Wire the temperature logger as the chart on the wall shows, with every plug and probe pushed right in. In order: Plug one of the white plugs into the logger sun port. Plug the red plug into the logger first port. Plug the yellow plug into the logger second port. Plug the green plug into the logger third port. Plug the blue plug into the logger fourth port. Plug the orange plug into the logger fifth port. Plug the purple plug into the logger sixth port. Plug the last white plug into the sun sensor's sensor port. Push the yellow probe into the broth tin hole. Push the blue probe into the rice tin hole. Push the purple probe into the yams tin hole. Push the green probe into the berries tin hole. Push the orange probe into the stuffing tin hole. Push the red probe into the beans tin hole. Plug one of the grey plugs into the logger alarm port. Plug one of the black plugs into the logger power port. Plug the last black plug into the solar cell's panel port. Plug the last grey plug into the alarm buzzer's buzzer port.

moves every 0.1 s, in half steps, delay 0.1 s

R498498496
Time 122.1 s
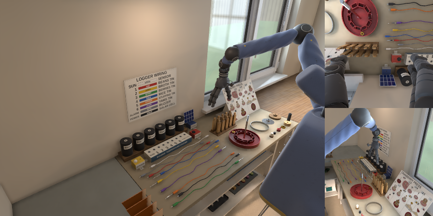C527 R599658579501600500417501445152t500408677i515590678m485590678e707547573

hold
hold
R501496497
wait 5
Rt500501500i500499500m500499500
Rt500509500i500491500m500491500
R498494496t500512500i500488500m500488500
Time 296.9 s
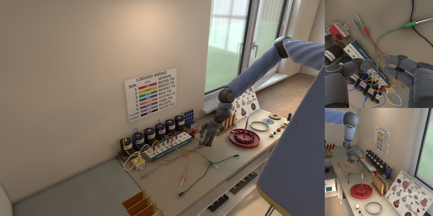C527 R559698515468591527515533407022t500477659i515522660m485522660e665559541

R523512465511412462500
R523514465507410465500e456466499
R523518465503408467500e453466497
R522518467502406469500e449470495
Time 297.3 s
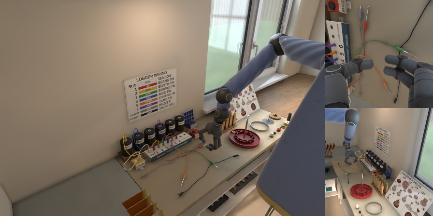C527 R565702508480597516577526441022t500477659i515522660m485522660e656552540

R522522467499406471500e452482494
R518524471496406476500
R517532475492412479500
R515536479490420482500
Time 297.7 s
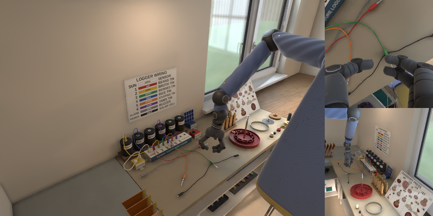C527 R570707501492600504599508507022t500477659i515522660m485522660e645549539

R513538482488436486500
R509540485487452487500
R507536488491472492500
R506530490
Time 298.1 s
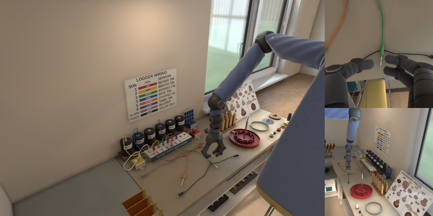C527 R573717498503600494587500548022t500477659i515522660m485522660e637553538

R505518491e580610511
R502506497501500498500e612642511
hold
hold
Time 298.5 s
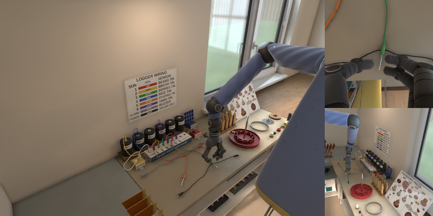C527 R574720497504600493586500550022t500477659i515522660m485522660e651572539

R493496496
hold
hold
R501496498
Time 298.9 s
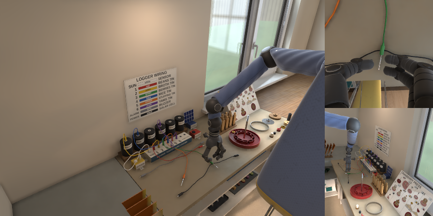C527 R574720496504600493587499550022t500477659i515522660m485522660e651572539

hold
hold
hold
hold
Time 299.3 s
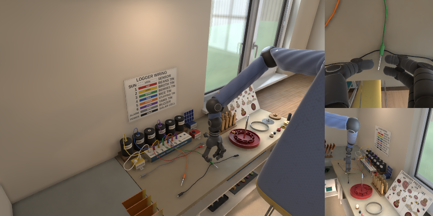C527 R574720497504600493587500550022t500477659i515522660m485522660e651572539

R497510510
R494524522
R493530526499498502500
R493530524
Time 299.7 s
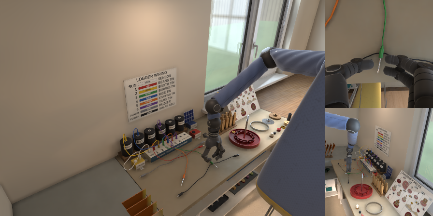C527 R573724500504600493586500550022t500477659i515522660m485522660e651574539

R495530516
R496530507
R499524502
R500516500t500504500i500496500m500496500
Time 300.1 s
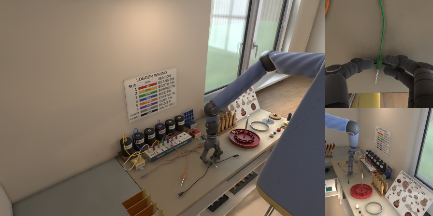C527 R572731503504600493586500551022t500477659i515522660m485522660e650579538

R499506497t500505500i500495500m500495500
Ri500495500m500495500
Rt500504500i500495500m500495500
Rt500503500i500495500m500495500
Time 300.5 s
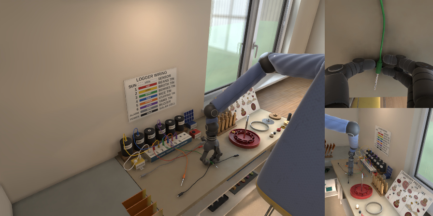C527 R572733503504600493586500551013t500482659i515517660m485517660e650579538

Rt500503500i500495500m500495500
Rt500504500i500495500m500495500
Rt500504500i500495500m500495500
Rt500500499i500499499m500500499
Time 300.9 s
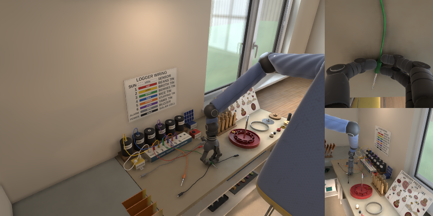C527 R572732503504600493586501551005t500485659i515512661m485512660e650579538

Rt500503497i500497498m500497498
Rt500504497i500496498m500496498
hold
hold
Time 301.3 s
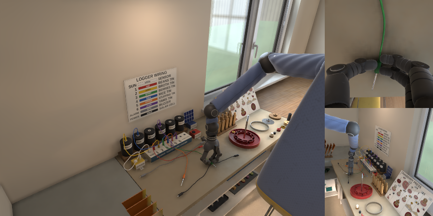C527 R572732504504600493586501551003t500485658i515511660m485511660e650579538

R499500497
R498502496
hold
hold
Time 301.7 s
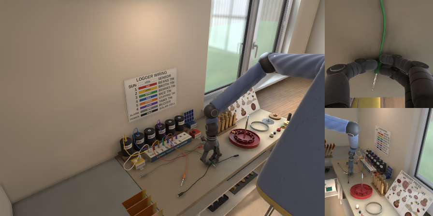C527 R572733503504600493586500551003t500485658i515511660m485511660e649579538

hold
R498498496t500507496i500494497m500494497
R498496496
Rt500508496
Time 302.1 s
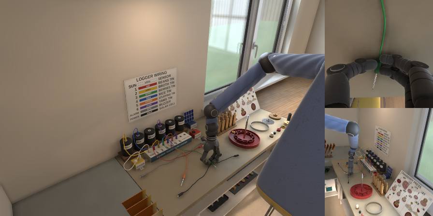C527 R572732503504600493586501551003t500485658i515510660m485511660e649579538

R499494497i500494497m500493497
R498486499t500509495i500493496
R496474502e502480504
R495456504e506468506
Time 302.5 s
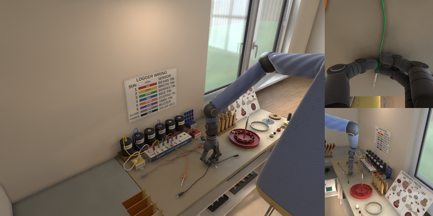C527 R571730504503600493586501551002t500486659i515511660m485511660e649577538

R493440508500502500500t500510494i500492495m500492496e512462507
R495434509504518505500e534464509
R495432509509538512500e558472509
R496432507510558515500t500511493i500491495m500491495e566480507
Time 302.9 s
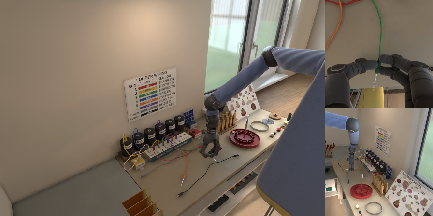C527 R570717506498600496592503538002t500486659i515511660m485511660e656569540

R495432509507572516500
R493432508505582519500
R494432506501586522500t500513492i500490494m500490494
R494432506498588522500e573500499
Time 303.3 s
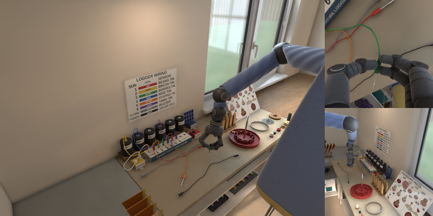C527 R569702508484599505597517480002t500486659i515510660m485511660e672567540

R493434508494588525500e563496496
R491436511492588528500t500514491i500489493m500488494e564500494
R489436514489586531500e563502491
R483440520485586533500e561504492
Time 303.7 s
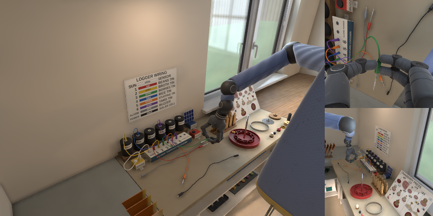C527 R567688511471594515559530425002t500486659i515510660m485511660e684567539

R478446529482584534500t500515490i500488493m500487493
R474456536480582537500
R467464539479580539500
R464474544475578541500t500516489i500487492m500486492e543534486
